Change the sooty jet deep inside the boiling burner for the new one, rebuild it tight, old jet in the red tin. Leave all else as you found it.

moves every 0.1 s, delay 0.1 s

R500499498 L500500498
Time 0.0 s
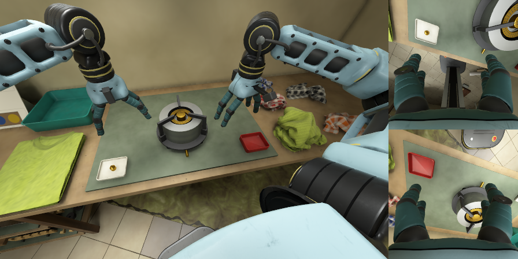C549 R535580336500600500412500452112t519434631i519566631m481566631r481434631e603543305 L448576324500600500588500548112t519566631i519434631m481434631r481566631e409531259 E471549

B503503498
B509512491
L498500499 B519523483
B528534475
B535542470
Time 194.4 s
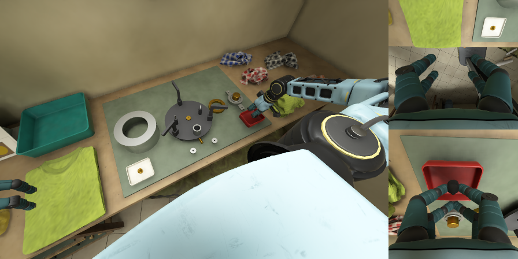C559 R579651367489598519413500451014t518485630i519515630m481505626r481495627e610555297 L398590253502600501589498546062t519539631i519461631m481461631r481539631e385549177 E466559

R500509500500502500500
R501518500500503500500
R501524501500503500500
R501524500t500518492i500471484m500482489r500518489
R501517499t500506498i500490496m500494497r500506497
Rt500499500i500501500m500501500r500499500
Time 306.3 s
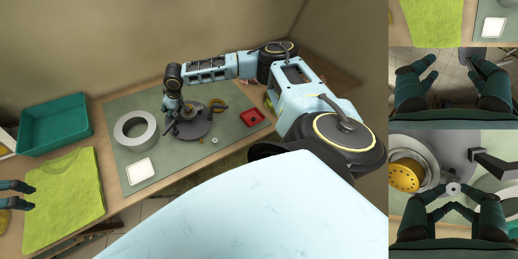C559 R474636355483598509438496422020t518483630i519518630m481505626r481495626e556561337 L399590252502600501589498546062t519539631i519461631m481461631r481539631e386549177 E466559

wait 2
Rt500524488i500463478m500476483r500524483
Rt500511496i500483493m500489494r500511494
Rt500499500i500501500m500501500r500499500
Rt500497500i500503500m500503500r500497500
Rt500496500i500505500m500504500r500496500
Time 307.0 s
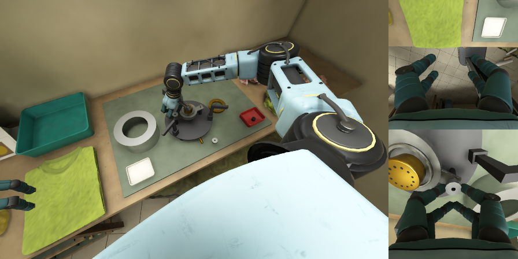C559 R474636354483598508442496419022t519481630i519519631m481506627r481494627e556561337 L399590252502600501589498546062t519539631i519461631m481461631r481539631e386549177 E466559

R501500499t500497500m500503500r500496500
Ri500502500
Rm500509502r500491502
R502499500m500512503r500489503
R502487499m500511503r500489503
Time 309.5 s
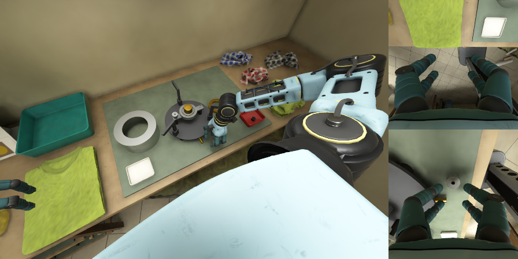C559 R522652327485598490546498411036t519474631i519526631m481526631r481474631e595559319 L399590253502600501589498546062t519539631i519461631m481461631r481539631e386549177 E466559

hold
R500499500
hold
R500499500
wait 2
R500504499500505500500
R499509499500510500500
R499513499500510500500
R500514499e494501506
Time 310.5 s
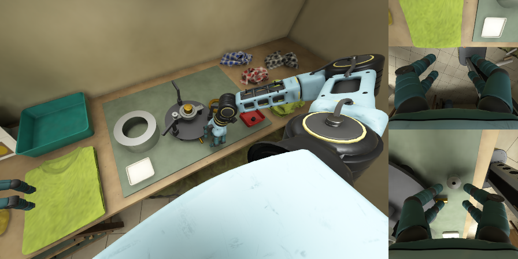C559 R521653327485598491542498409036t519474631i519526631m481526631r481474631e594560319 L399590253502600501589498546062t519539631i519461631m481461631r481539631e386549177 E466559

R500510499500503500500
R501506500
hold
hold
hold
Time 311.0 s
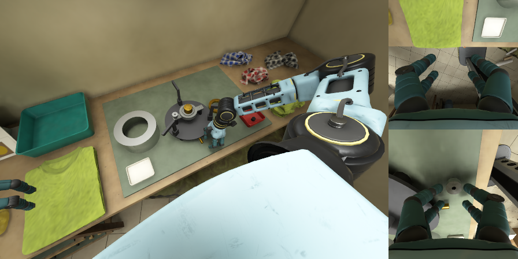C559 R521657327484598491536498407036t519474631i519526631m481526631r481474631e592560321 L399590253502600501589498546062t519539631i519461631m481461631r481539631e386549177 E466559

Rt500511500i500489500m500489500r500511500
Rt500505499i500492498m500492498r500508498
Rt500504500i500496500m500496500r500504500
Ri500501500m500495500r500505500
Rt500501500i500501500m500497501
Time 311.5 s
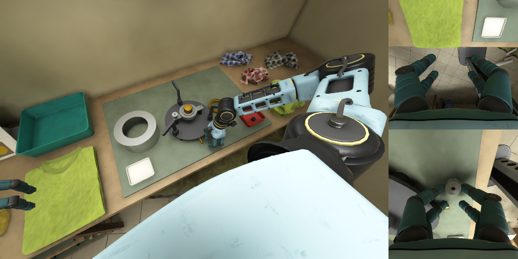C559 R521658327484598491536498407026t519479631i519521631m481519631r481481631e592560321 L399590253502600501589498546062t519539631i519461631m481461631r481539631e386549177 E466559

Rt500501500i500498500m500498500r500502500
Rt500509497i500484495m500489496r500511496
Rt500517493i500473489m500478489r500522489
Rt500521491i500468484m500473485r500527485
Rm500482489r500518489
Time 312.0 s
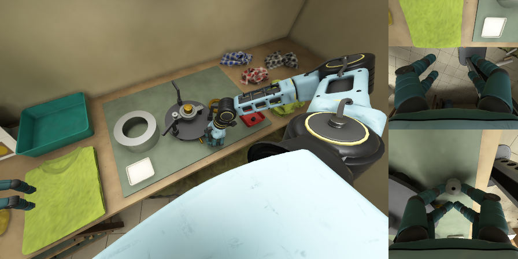C559 R521658327484598491536498407022t519482630i519519631m481506627r481495627e592560321 L399590253502600501589498546062t519539631i519461631m481461631r481539631e386549177 E466559

Rt500521491i500468484m500482490r500518490
hold
hold
R500486499
R498471501500502500500
R491455508500507500500
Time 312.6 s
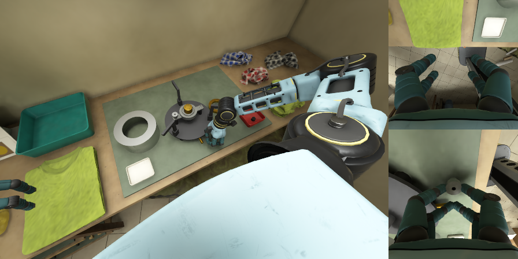C559 R521655327484598491536497407021t519482630i519519631m481505627r481495627e593560320 L399590253502600501589498546062t519539631i519461631m481461631r481539631e386549177 E466559

R483448516500514500500
R472450527500522500500
R464458536500530500500
R462465546500536500500
R466469552500539500500
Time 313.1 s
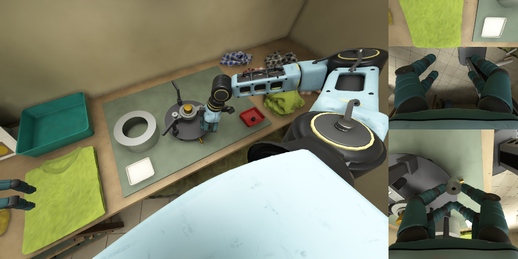C559 R511636337483598496509498400021t519482630i519519631m481505627r481495627e592557321 L398590253502600501589498546062t519539631i519461631m481461631r481539631e386549178 E466559

R477471558500540501500
R488473560501540501500
R497478562501539500500e482494512
R502486559501536500500
R504501544501526500500
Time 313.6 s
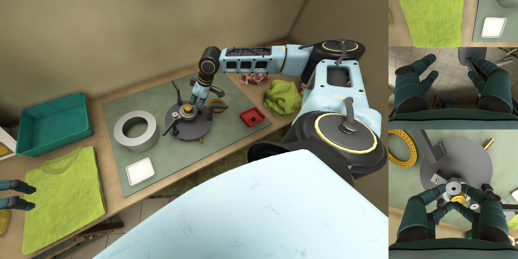C559 R504626362483598505454497411021t519482630i519519631m481505627r481495627e583556328 L399590252502600501589498546062t519539631i519461631m481461631r481539631e386549177 E466559

R503513525501515500500
R502515510
hold
hold
hold
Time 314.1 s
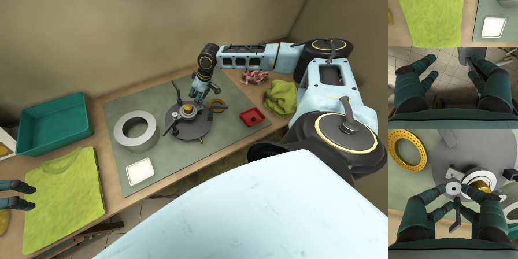C559 R505629371485598509438497421021t519482630i519519631m481505627r481495627e579556330 L399590252502600501589498546062t519539631i519461631m481461631r481539631e386549177 E466559

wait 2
R501500499
R501502499
R501503499499500500500
R501505499
R501505499
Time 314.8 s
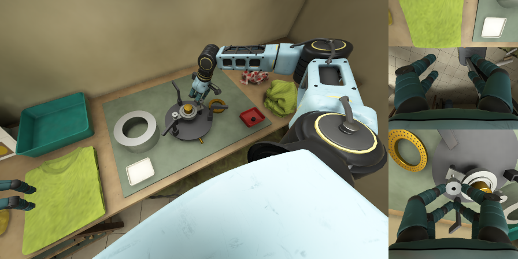C559 R505630371485598509438497421021t519482630i519519631m481505627r481495627e579557331 L399590252502600501589498546062t519539631i519461631m481461631r481539631e386549177 E466559

R501506499
R501506499
R501506499
R500506499
R500505499
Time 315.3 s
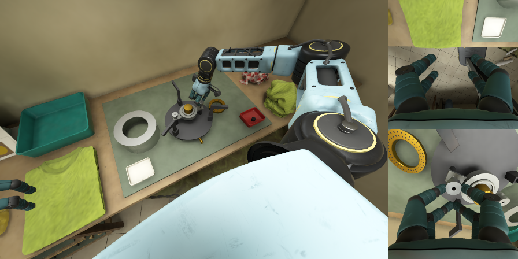C559 R505633371485599508438497421021t519482630i519519631m481505627r481495627e578558331 L399590252502600501589498546062t519539631i519461631m481461631r481539631e386549177 E466559

R500505499
R501505499
R501505499
Rt500520492i500467483
hold
